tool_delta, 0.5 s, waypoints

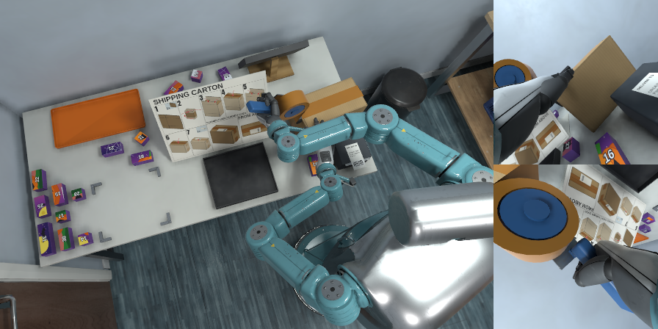R 53 1067 580, -5 -28 96, -59 78 20, 0, tips 15 63 103, 22 39 73, 6 34 69. L 257 1305 467, -5 89 45, 11 46 -88, 30, tips 55 -104 74, 27 -143 97, 4 -154 102. Base. Camera 2226, -1 96 30, 100 1 0

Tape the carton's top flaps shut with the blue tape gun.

R502490507500499497500t504521480i498495499m500500498 L499506510493500500485t500499501i498504505m502514513 B500500500
